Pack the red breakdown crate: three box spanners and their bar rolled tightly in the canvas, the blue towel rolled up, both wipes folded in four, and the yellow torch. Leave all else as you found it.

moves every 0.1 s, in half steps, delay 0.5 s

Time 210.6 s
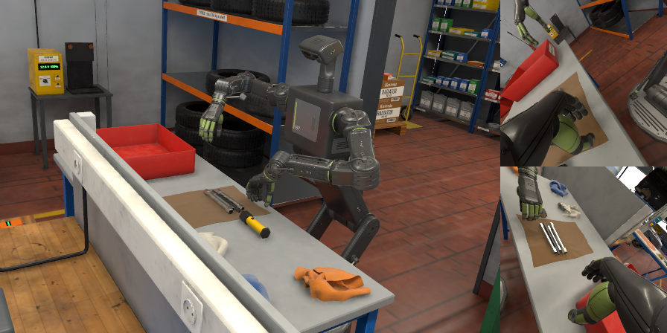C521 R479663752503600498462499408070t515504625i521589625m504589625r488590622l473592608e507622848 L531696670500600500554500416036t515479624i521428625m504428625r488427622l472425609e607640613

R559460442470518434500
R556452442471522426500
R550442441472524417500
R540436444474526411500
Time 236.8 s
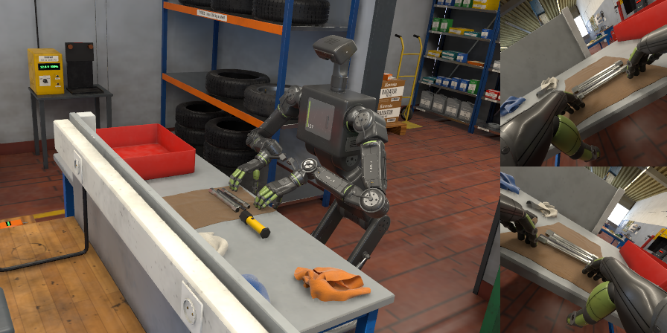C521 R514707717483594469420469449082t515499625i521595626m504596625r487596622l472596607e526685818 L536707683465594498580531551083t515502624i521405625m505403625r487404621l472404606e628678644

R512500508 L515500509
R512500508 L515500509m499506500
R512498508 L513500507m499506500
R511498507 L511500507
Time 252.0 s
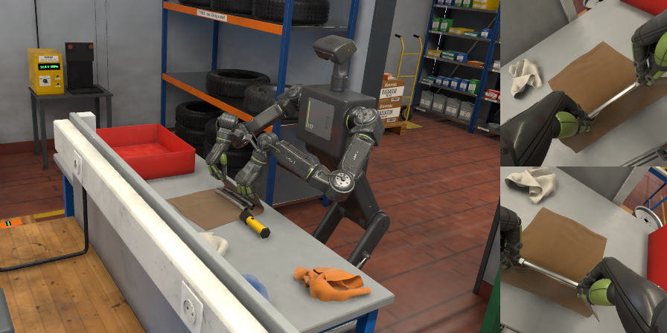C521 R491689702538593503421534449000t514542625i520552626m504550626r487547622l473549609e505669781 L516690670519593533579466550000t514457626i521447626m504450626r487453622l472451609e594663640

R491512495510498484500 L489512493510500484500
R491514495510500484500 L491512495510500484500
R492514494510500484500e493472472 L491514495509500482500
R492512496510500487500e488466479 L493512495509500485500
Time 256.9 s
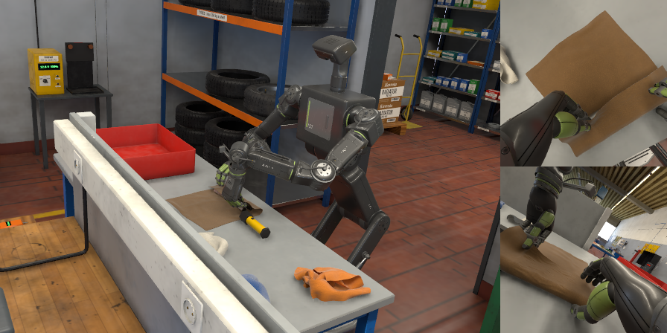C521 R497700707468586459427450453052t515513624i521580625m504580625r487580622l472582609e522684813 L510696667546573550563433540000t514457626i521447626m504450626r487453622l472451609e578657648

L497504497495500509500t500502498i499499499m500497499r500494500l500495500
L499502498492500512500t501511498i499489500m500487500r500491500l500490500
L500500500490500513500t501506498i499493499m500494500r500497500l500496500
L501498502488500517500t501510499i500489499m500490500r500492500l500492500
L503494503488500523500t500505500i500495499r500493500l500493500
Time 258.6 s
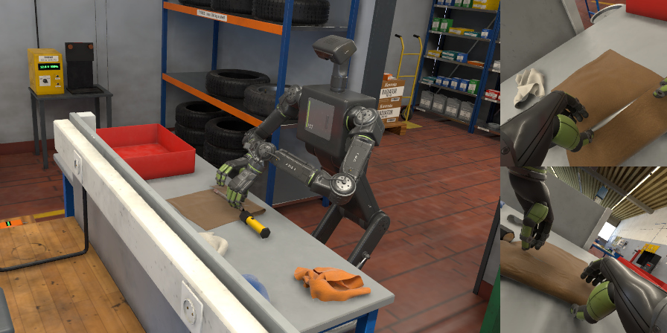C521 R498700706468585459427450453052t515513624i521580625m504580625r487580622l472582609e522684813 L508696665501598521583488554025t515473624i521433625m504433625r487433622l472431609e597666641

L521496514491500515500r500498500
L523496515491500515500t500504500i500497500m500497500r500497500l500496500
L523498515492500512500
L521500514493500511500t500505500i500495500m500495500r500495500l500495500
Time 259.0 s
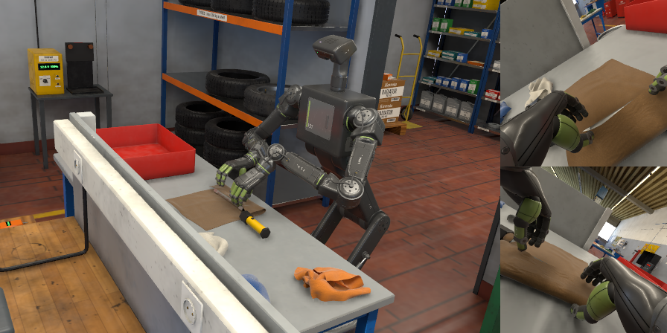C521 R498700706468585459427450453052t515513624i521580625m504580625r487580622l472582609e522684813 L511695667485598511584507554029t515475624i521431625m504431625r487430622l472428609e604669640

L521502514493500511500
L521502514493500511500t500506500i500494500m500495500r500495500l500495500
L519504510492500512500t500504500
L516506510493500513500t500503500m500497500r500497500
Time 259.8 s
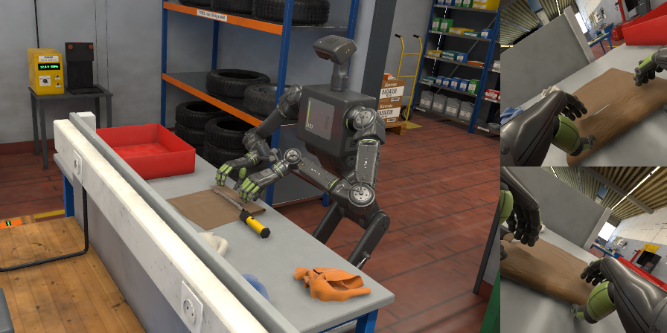C521 R498700706468585459427450453052t515513624i521580625m504580625r487580622l472582609e522684813 L519695672466594499580530551045t515483624i521423625m504423625r487422622l473420609e616674641

L504508502493500511500
L501502502
hold
L501498502
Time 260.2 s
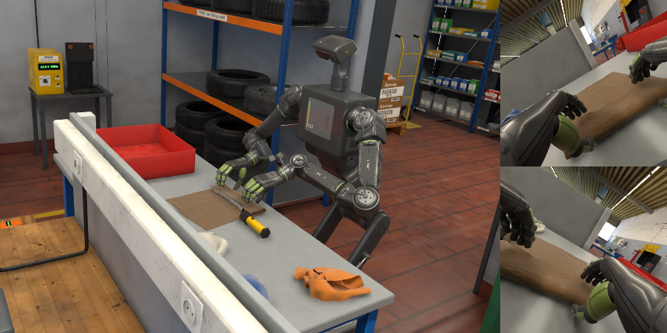C521 R498700706468585459427450453052t515513624i521580625m504580625r487580622l472582609e522684813 L521696674458590494577540550051t515486624i521420625m504420625r487420622l472418609e621677643

hold
hold
L503496500
L504496502
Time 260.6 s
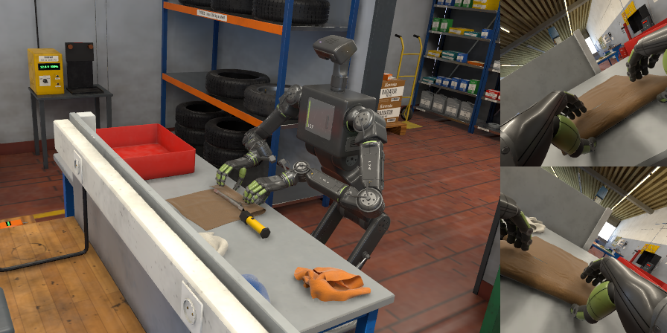C521 R498700706468585459427450453052t515513624i521580625m504580625r487580622l472582609e522684813 L522699674449585488573550547052t515486624i521420625m504420625r487420622l472417609e625679645

hold
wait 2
R499498498 L495498504
R496498495 L491498505
R494498492 L490498503
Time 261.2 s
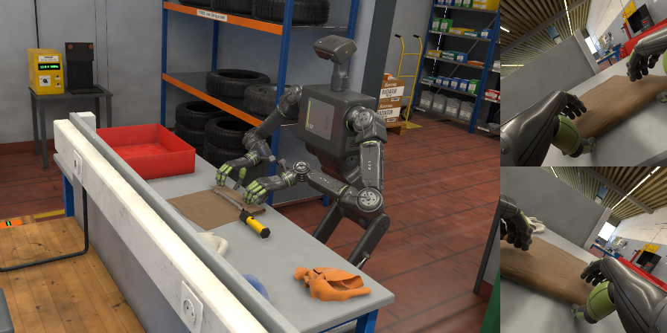C521 R498700706468585459427450453052t515513624i521580625m504580625r487580622l472582609e522684813 L522699674449585488573550547052t515486624i521420625m504420625r487420622l472417609e625679645

R492498494 L490498500
R492498494e491494495 L489496499
R492496494t499500500e489494493 L489494496
R491494495502500499500 L491492495502500499500
R491492495500500497500t500501500 L491492495
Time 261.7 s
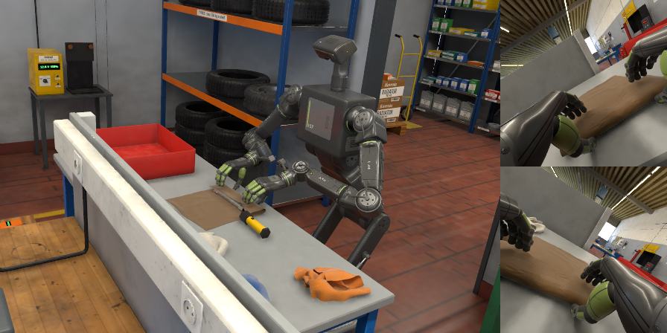C521 R497700706468586459427450453052t515513624i521580625m504580625r487580622l472582609e522684812 L521699674449585488573550547052t515486624i521420625m504420625r487420622l472417609e624679645

R492490494502500496500t500502500 L492492496502500496500
R493490495502500496500 L492490496502500496500
R493488495502500496500 L492488494502500496500
R492488496503500495500t500502500 L493490495503500495500
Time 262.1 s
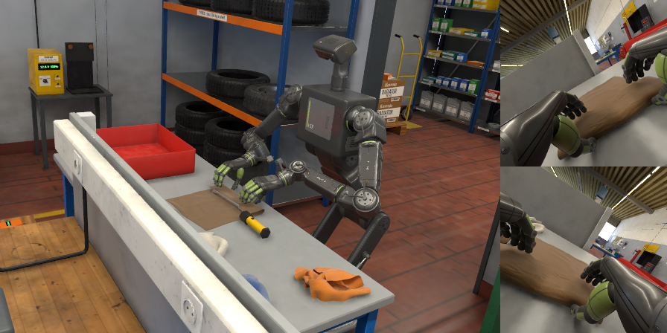C521 R495700704468586459427450453053t515512624i521580625m504580625r487580622l472582609e520683811 L518699674449585488573550547052t515486624i521420625m504420625r487420622l472417609e622679645

R492490496503500495500t500502500 L493490495503500495500
R493492495503500495500 L493490495503500495500
R493492495503500495500t500502500 L493492495503500495500
R492492496503500495500 L491492495503500495500
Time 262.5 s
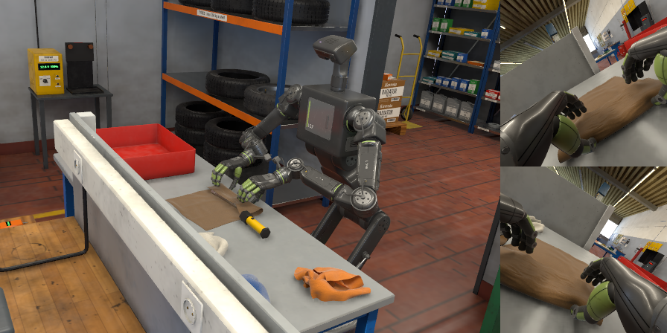C521 R493698703471587460425453453053t515512624i521580625m504580625r487580622l472582609e518682809 L516697673452587490574547547052t515487624i521420625m504420625r487420622l472417609e619678645

R491490495503500495500 L491490495503500495500
R493492495503500495500 L493492495503500495500
R497494497t500499500
L501496502
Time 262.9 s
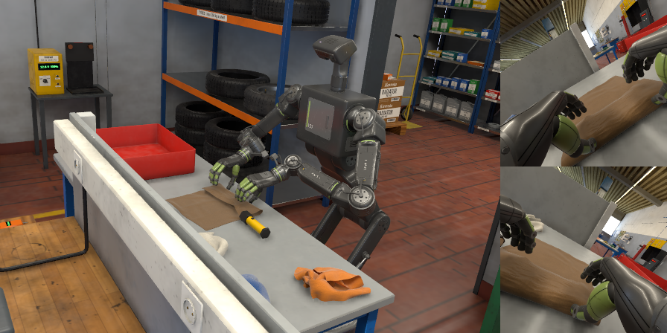C521 R491697702474589463424458451052t515513624i521580625m504580625r487580622l472582609e516681806 L514695672455589492576543549052t515487624i521420625m504420625r487420622l472417609e616677644

hold
hold
R503498503502500499500t500499500m500501500r500501500l500501500 L501498502502500499500t500501500i500499500m500499500r500498500l500499500
R505500503505500493500t500497500i500503500m500503500r500503500l500503500 L504502502505500493500t500503500i500497500m500497500r500497500l500497500
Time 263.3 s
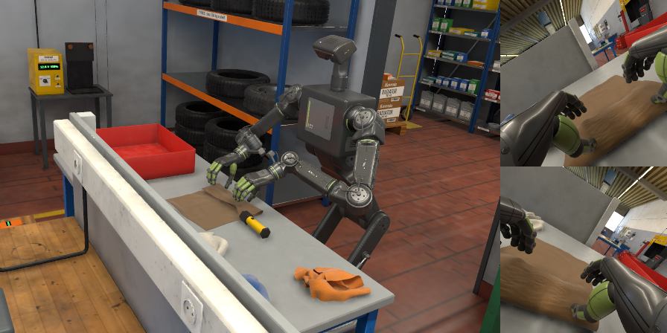C521 R489695701478591465422462450051t515515624i521580625m504580625r487580622l472582609e514679804 L512694670459591495578538550052t515487624i521420625m504420625r487420622l472417609e614675643

R507502505507500489500t500494500i500505500m500506500r500506500l500506500 L510502502507500489500t500505500i500494500m500494500r500494500l500494500
R509502505508500488500m500505500l500504500 L512502506507500487500i500495500l501496500e490488490
R509502505510500487500t500495500i500505500m500505500r500505500l500503500 L512502506509500485500t500505500i500495500m500495500r500495500l501497500
R509504505509500485500t500496500i500504500m500504500r500504500l500503499 L511504504509500485500t500504500i500496500m500496500r500496500l500497499
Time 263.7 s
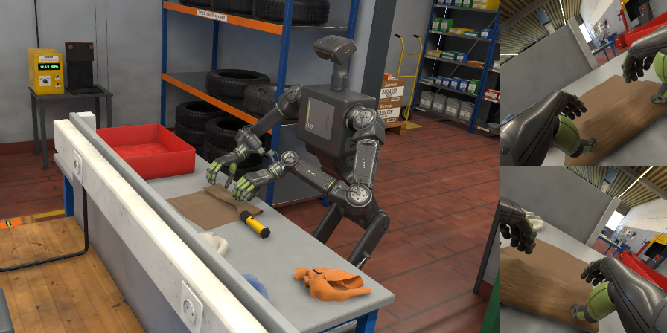C521 R489695700478591465422463450051t515514624i521580625m504580625r487580622l472582609e513679804 L512694670459591495578538550052t515487624i521420625m504420625r487420622l472417609e613675643

R507506505507500487500t500496500i500504500 L510504502508500488500t500504500
R505506503507500489500m500502500 L507506502507500489500
R501508502506500492500l500501500 L504510502505500491500
R498512501505500493500e493494495 L500512500505500493500
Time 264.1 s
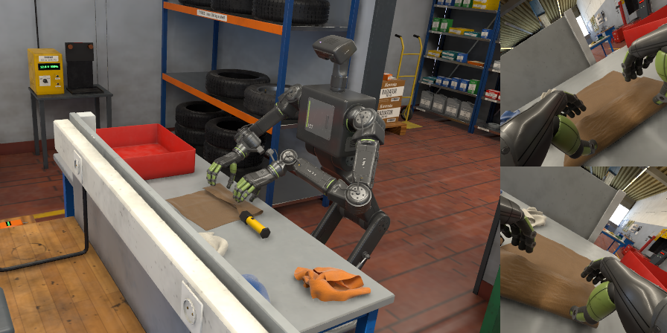C521 R490696701484594469420469449059t515510624i521584625m504584625r487584622l472587609e512678803 L514695671465594498580531551059t515490624i521416625m504416625r487415622l472412610e612674642

R499514498e496494498 L496512498502500496500
R496512498503500497500e497498497 L496512498502500496500
R495510497502500496500 L496510498
R497510497502500496500 L497510497502500496500
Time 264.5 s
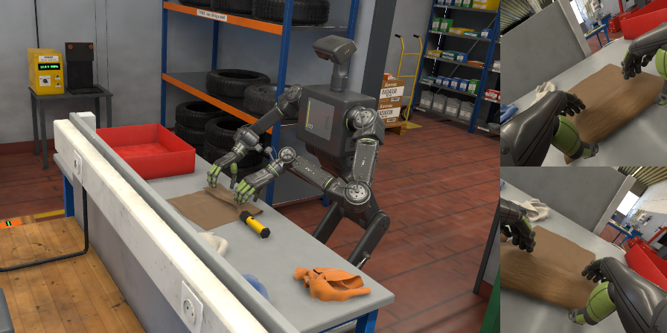C521 R492698702494597475417482447069t515505625i521589625m504589625r487589622l472591608e511677801 L516697672475597505583518553069t515495624i521411625m504411625r487411622l472409609e611673641

R499506498502500496500 L499506498503500495500
R500502500m500499500 L500502500
R501500502502500499500
Rm500498500 Lm501500500
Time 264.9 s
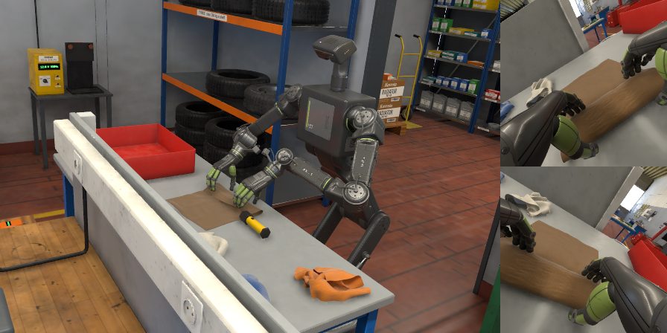C521 R491701702498598478416486447070t515504625i521589625m504590625r487589622l472591608e510677800 L515700671479598507583513553069t515495624i521411625m504411625r487411622l472409608e610673641

hold
R501500502i500499500m500499500r500497500l500498501 L501500502t500498500i500501500r500504500l501503501
R500502500502500496500t500505500i500496500m500498500r500494500l500495501 L500500500502500499500t501493500i500504500m500502500r500506500l501506501
R500502500503500495500t500504500m500495500r500497500l500497501 L498502501503500495500t500496500m500505500r500503500l500503501
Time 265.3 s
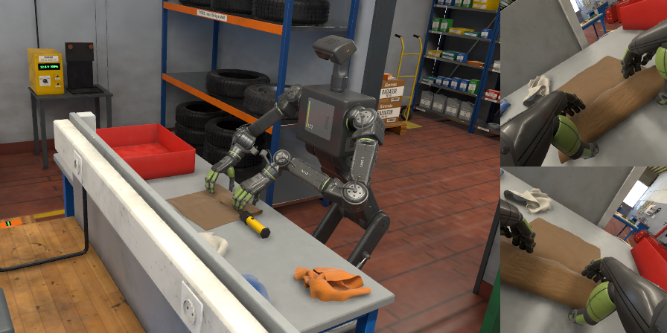C521 R491702701500598479416489447070t515504625i521589625m504590625r487590622l472591608e510677799 L515701671482598509584510554070t515495624i521411625m504411625r487411622l472409608e609673641

R499502498503500495500t500506500i500496500m500498500r500496500l500496500 L498502501505500493500t500494500i500504500m500502500r500504500l500504500
R499504498503500495500t501514500i500493500m500495500r501495500l500497500 L498502501503500495500t501488500i500508500m500504500r500505500
R500504500502500496500t501522499i500489500m500493500 L500502503502502496500t501484499i500509500m500505500l500503500
Rt501522498 L501502502t501485499
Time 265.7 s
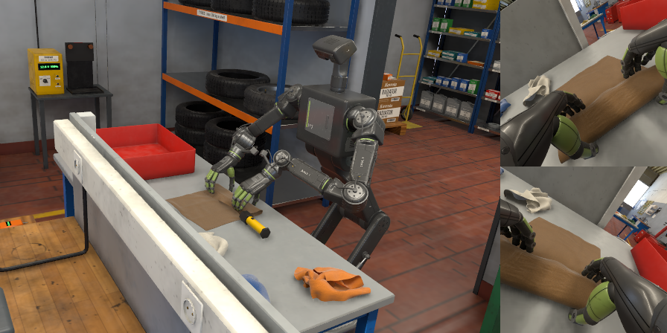C521 R491702701501598480416490446070t515504624i521589625m504590625r487589622l472590609e510677799 L515701671482598509584510554070t515495624i521411625m504410625r487412622l472410609e609673641

Ri499490500m500493500r500495500l500498500 L501504502t500488499r501504500l500502500
R503502500t501513497i499488499m500491499r500491500l500493500 Lt500487499m500505500r501502500
Rt501514497i500487498m500490499r500491500l500492500 Lt501480499i500511500m500506500
Ri500487498 Lt501478498i500512500m500507500
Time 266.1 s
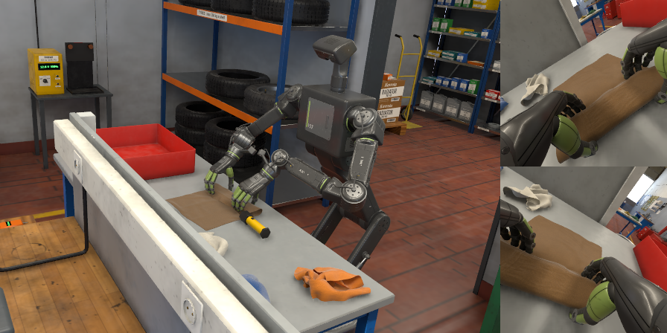C521 R490702701504598482416494446065t515506625i521585625m504589625r487586622l472585610e509676797 L514701671486598511584506554065t515492624i521413625m504412625r487415622l473416610e607672641

Rt501516497i500488498m500491499r501497499l500496500
Rt501517497r501497499 Lm500507499
Ri499488499r501497499 Lt501478497i499512499l500501500
Rt502518497m500492499l500499500 Lt501485497i499513498m500509499r500503500l500506500
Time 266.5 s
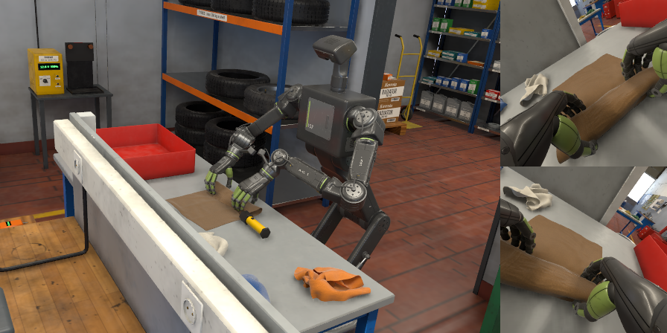C521 R490703701505598482416494446045t515520624i521579625m504583625r487581622l472580610e509676797 L514701671486598512584506553063t515491624i521414625m504413625r487415622l473418610e607672641

Rt502519496r500498500l500499500
Ri500488498m500491499l500498500 Lt500486497r500503500l500505500
Rt502520496 Li500513499m500507499l500503500
Lt500492499i500509500m500506500
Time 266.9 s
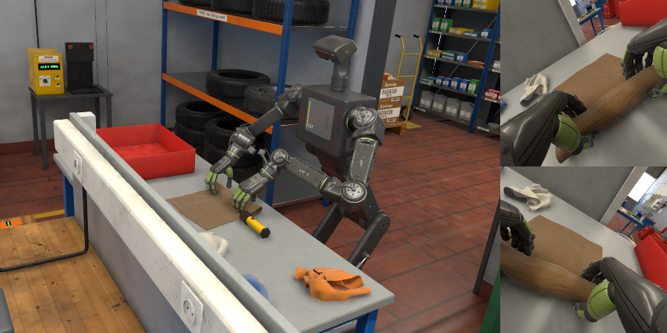C521 R490702701505598482416495446044t515519624i521576625m505580625r487579621l472575610e509676797 L514702671486598512584505553044t516477623i521420625m504418625r488417622l473418610e607672641

R503504503r500497500 Lt500498500i500506500m500504500r500501500
R507504505 L508504506l500501500 B502500500
R512504508 L513504510t500496499i500507499m500505499r500501500l500501500 B505500500
R516504510 L516504510t500494499i500508499r500501500 B507500500
